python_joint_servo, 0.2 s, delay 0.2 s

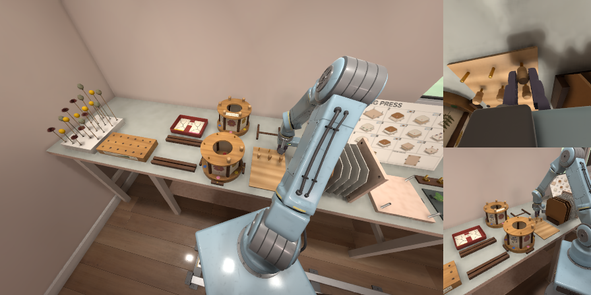R joints 50 35 15 115 -26 37 -3, 421 -289 846, 1 0 -100, -50 -87 0, 18. Torso joints 473. Base. Head -18 49. Camera 15 160 1458, 63 -20 -75, -31 -95 0
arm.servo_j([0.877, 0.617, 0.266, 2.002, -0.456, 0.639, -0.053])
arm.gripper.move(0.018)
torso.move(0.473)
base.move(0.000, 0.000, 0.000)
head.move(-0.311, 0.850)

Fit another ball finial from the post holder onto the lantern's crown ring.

arm.servo_j([0.938, 0.463, 0.355, 1.948, -0.457, 0.886, -0.169])
arm.gripper.move(0.000)
